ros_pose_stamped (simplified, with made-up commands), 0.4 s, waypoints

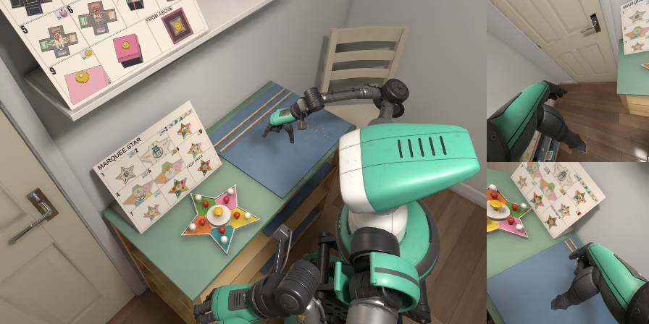R 375 -332 181, -1 0 -100, 100 -8 -1, 63, tips 15 -6 124, 15 99 126, 6 44 74, -10 40 66, -21 39 60. L 382 371 427, 0 0 -100, -99 -16 0, 96, tips 15 12 123, 21 -106 124, 4 -106 125, -13 -107 122, -28 -104 102. Base. Camera 317 569 1158, 13 -61 -78, -98 -20 0
right_pose: {position: {x: 0.3754, y: -0.3318, z: 0.1808}, orientation: {x: -0.734, y: -0.679, z: 0.003, w: 0.005}}
right_gripper: {position: 0.0625}
right_thumb: {thumb_x: 0.0149, thumb_y: -0.0060, thumb_z: 0.1244}
right_index: {index_x: 0.0149, index_y: 0.0994, index_z: 0.1257}
right_middle: {middle_x: 0.0063, middle_y: 0.0436, middle_z: 0.0742}
right_ring: {ring_x: -0.0101, ring_y: 0.0397, ring_z: 0.0664}
right_little: {little_x: -0.0211, little_y: 0.0393, little_z: 0.0596}
left_pose: {position: {x: 0.3815, y: 0.3709, z: 0.4269}, orientation: {x: 0.763, y: -0.647, z: 0.001, w: 0.001}}
left_gripper: {position: 0.0960}
left_thumb: {thumb_x: 0.0150, thumb_y: 0.0120, thumb_z: 0.1231}
left_index: {index_x: 0.0211, index_y: -0.1057, index_z: 0.1242}
left_middle: {middle_x: 0.0040, middle_y: -0.1062, middle_z: 0.1253}
left_ring: {ring_x: -0.0125, ring_y: -0.1069, ring_z: 0.1215}
left_little: {little_x: -0.0281, little_y: -0.1044, little_z: 0.1022}
base: {forward: 0.0000, left: 0.0000, turn_left: 0.000}

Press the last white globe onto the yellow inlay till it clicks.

finished: true
